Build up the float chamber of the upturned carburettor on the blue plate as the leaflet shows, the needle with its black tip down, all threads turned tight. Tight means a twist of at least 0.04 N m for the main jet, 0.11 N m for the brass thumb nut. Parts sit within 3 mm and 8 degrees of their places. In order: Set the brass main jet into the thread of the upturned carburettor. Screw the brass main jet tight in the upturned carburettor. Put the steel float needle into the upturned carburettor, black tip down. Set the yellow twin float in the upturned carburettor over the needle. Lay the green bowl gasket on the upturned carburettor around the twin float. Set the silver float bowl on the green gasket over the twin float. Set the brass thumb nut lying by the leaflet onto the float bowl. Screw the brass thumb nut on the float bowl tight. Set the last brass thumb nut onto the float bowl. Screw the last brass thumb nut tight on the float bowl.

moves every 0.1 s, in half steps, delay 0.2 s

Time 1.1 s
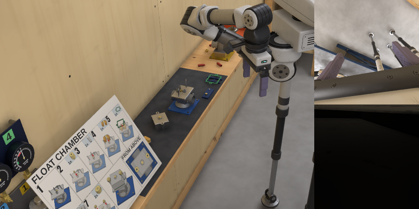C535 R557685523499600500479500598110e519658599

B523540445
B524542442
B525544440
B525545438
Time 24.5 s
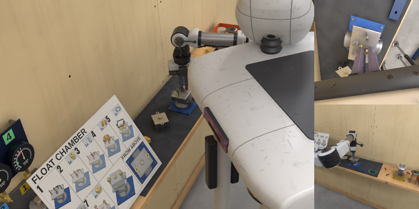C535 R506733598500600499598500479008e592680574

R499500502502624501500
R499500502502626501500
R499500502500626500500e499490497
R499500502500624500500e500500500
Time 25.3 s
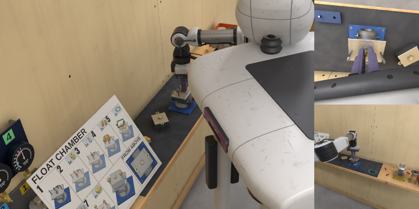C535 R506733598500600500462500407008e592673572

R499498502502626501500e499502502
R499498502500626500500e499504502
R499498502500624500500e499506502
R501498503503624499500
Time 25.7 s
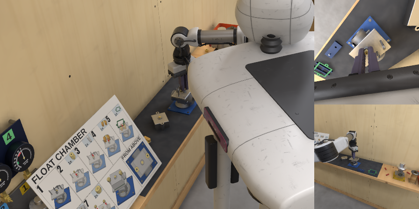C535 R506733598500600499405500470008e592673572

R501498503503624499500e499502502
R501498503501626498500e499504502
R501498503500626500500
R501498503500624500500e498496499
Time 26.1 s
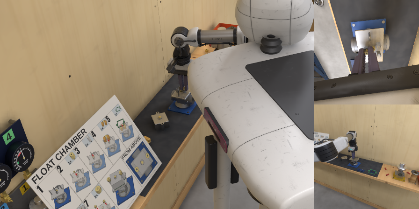C535 R506733598500600500416500554008e592673572

R501498503503624499500e500498500
R501498503501616498510
R501498503500576500507
R501498503500532500500
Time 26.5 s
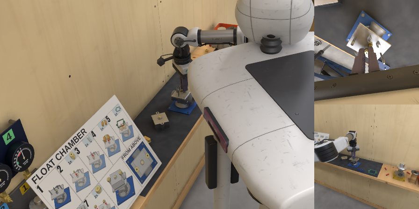C535 R506733598500600500485500599008e592672572

hold
R500500500501492498500
R498500499500452500500
R498500499500406500500
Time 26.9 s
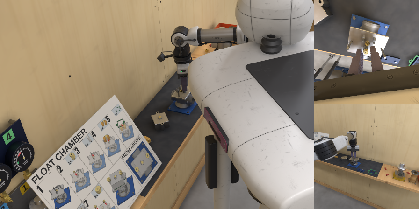C535 R506733599500600500497500600015e592670571

R500502500500380500500
R501502498500376500500
R501502498500376500500e503540511
R500500500500376500500
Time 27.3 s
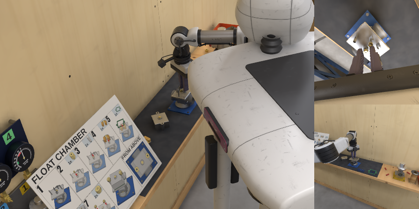C535 R506733599500600500431500572015e592676573

R500500500498376499500
R500500500498376499500
R500500500499376502500
R500500500499374502500
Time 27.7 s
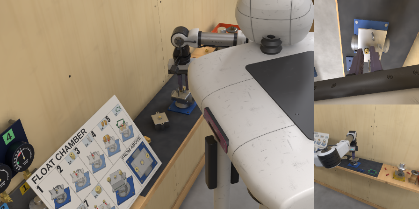C535 R506733599500600500401500483015e592683575

R500500500500374500500
R500502500500376500500
R500500500500376500500e500498500
R500500500500376500500
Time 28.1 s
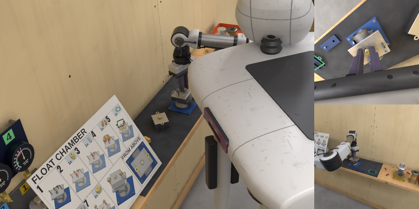C535 R506733599500600500441500419015e592688576

R500498500500376500500
R500502500497376501500e499508502
R502500501499376502500e502488496
R500500500500376500500
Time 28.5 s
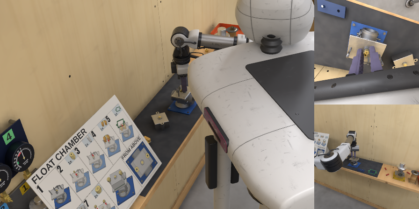C535 R506733599500600500524500403015e592688577

R500498500500376500500
R498500499500376500500e500500500
R500500500500376500500e502486496
R500500500500374500500
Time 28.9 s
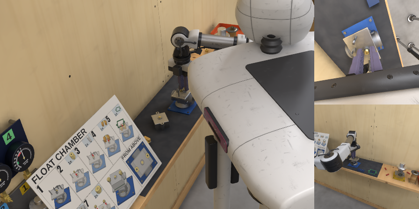C535 R506733599500600500589500455015e592688576

R500500500497374501500
R500502500497384501485e501494498
R502500501500424500500e501474494
hold
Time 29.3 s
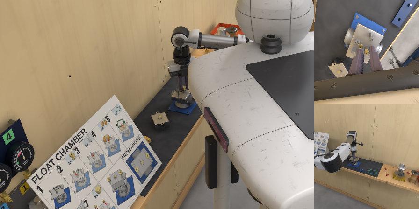C535 R506733599500600499592501539015e592688576

R500500500
hold
hold
hold
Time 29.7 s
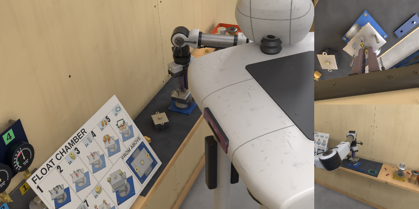C535 R506732598500600500586500551008e592685576

hold
R502500501500546500500
R502500501501594498500
R502500501501618498500
R499500502501620498500
R499500502500622500500
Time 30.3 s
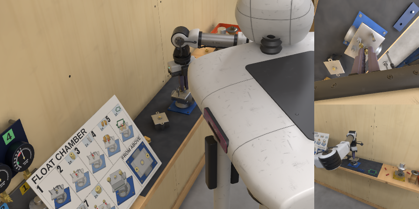C535 R506733598500600500599500513008e592682575

R499500502502622501500
R499500502502622501500
R499500502501622498500
R499500502501622498500e497476494
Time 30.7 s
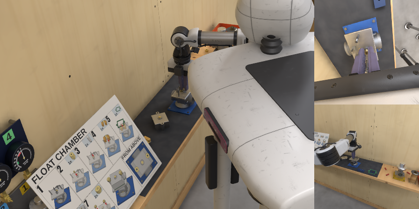C535 R506733598500600500576500435008e592676573

R499500502503620499500e501494498
R499500502502620501500
R499500502502622501500e502506501
R499500502502622501500e499504502
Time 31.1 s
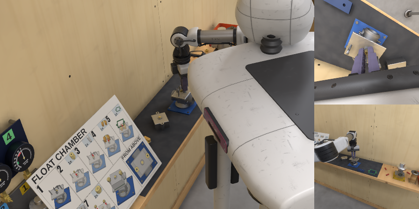C535 R506733598500600500502500400008e592673572

R499500502500622500500e500500500
R499500502500620500500e499502502
R499500502501618498500
R499498502503604499500e497488496
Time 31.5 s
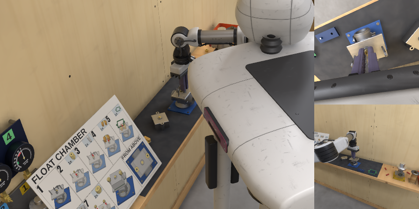C535 R506733598500600499426499432008e592673572

R501500503503588499500e501508503
R501498503500578500500
R501498503500576500500e498496499
R499498502500576500500
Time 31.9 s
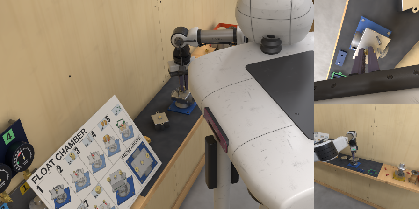C535 R506733598500600500400500501008e592674572

R499498502501570498500e498496499
R500498500500546500500
hold
hold
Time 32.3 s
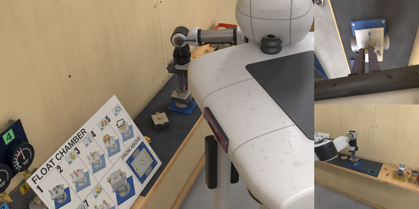C535 R506733599500600500410500543009e592672572

hold
hold
R498500499500500500510
R498500499500500500506
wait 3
